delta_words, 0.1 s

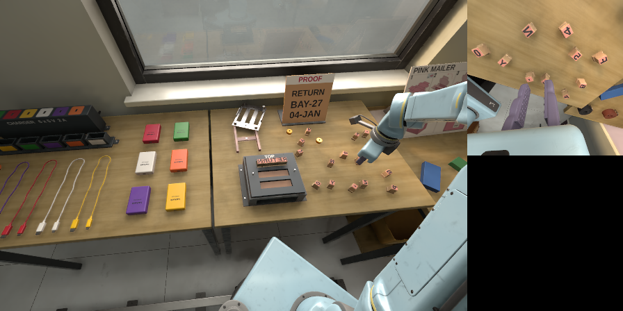R 429 512 355, 1 100 0, 73 -1 69, 25. Base. Camera 628, 0 82 57, 100 0 0

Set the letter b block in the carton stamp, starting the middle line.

R right 61 near 2 cw 9 B500500500
